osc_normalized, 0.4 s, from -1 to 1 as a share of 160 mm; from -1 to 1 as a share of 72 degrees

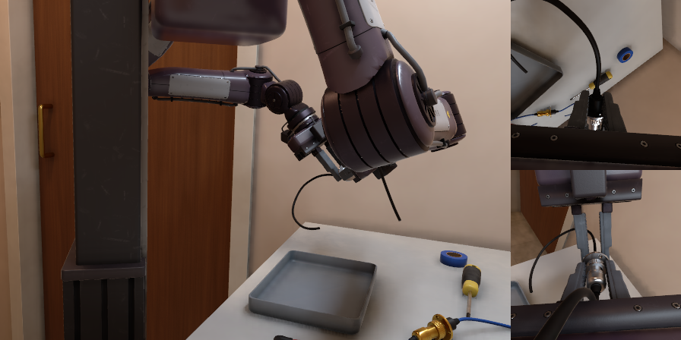R 359 147 1020, -1 88 -47, 82 28 50, 26. L 355 179 1010, 55 -40 -73, 83 28 48, 18. Base. Camera -62 -724 1177, 24 96 -17, 97 -23 5

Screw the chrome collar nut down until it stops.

[0.000, 0.000, 0.000, 0.000, 0.000, 0.000, 0.26, 0.000, 0.000, 0.000, 0.000, 0.000, 0.000, 0.99, 0.000, 0.000, 0.000]
